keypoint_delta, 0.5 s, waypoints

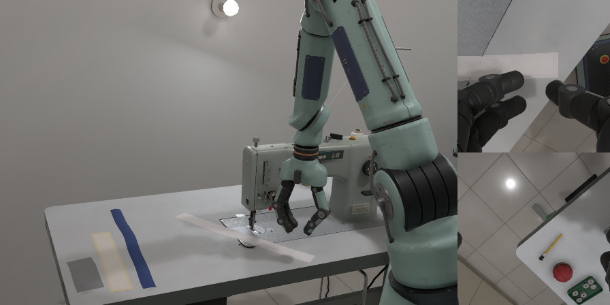R 695 399 1338, 0 100 0, -93 0 37, 152, tips 0 -92 177, 15 90 178, -15 90 178. L 200 580 1256, 0 100 0, 87 0 -50, 22, tips 0 25 176, 15 -20 177, -15 -20 177. Camera 1427, 1 30 95, 100 -4 0

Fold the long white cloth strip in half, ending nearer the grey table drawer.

R500500500 L501513502503501499495501504t500498501i500499501m500499501
